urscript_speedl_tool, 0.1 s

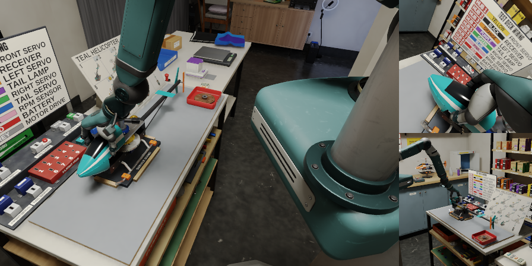R -251 461 492, -1 100 0, -94 -1 35, 54, tips 17 11 124, 20 80 126, 4 80 126. Base. Camera 604, 3 63 78, 100 -5 0

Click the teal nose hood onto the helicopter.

speedl(in_tool([0.000, 0.001, -0.115, 0.00, 0.00, 0.00]), a=5)
rq_move(70)
set_thumb([-0.009, -0.073, 0.000])
set_index([0.000, 0.070, 0.001])
set_middle([0.000, 0.068, 0.001])
set_base([0.000, 0.000, 0.00])
